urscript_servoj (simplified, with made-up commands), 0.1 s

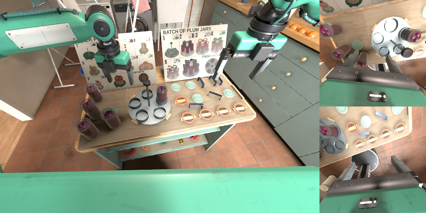R joints 124 58 -97 123 -63 98 -114, 434 -251 296, 0 0 -100, 0 -100 0, 110. L joints 107 41 -96 112 104 -90 60, 522 156 206, 0 0 -100, -17 -98 0, 85. Torso joints 557. Camera 129 -2 540, 60 -1 -80, -2 -100 0
right: servoj([2.1608, 1.0038, -1.6977, 2.1395, -1.1043, 1.7122, -1.9922])
right: rq_move(0)
left: servoj([1.8709, 0.7161, -1.6720, 1.9472, 1.8096, -1.5735, 1.0462])
left: rq_move(58)
set_torso([0.557])

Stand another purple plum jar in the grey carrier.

left: servoj([1.8580, 0.8336, -1.6880, 2.0660, 1.7804, -1.5646, 1.0462])
